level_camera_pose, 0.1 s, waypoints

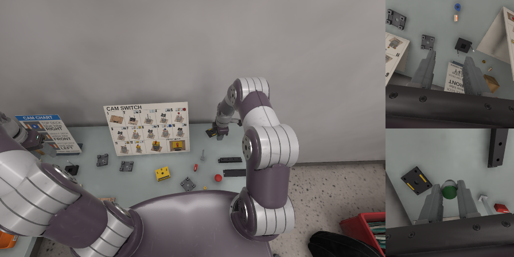R 147 781 485, 0 100 1, 10 1 -100, 27. L -567 590 278, 0 100 0, -96 0 -27, 46. Base. Camera 891, 0 83 56, 100 0 0
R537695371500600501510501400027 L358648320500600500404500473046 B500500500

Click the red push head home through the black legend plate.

R537695371500600501510501400000 L358647319500600500404500473046 B342487502
